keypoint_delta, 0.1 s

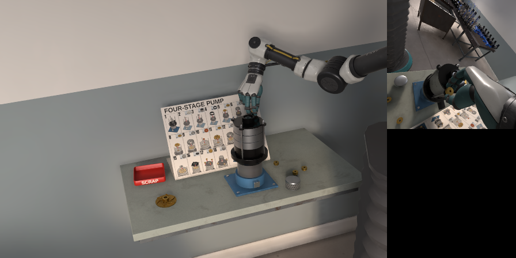R 175 600 1390, -1 100 0, -50 0 -87, 15, tips 15 31 124, 24 61 125, 6 62 125, -10 43 56, -22 42 51. Base. Camera 880, -4 43 90, 100 9 0

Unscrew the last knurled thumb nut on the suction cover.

R498500500508499504493499496t500496499i500506500m500505500r499500500l501499501 B500500500
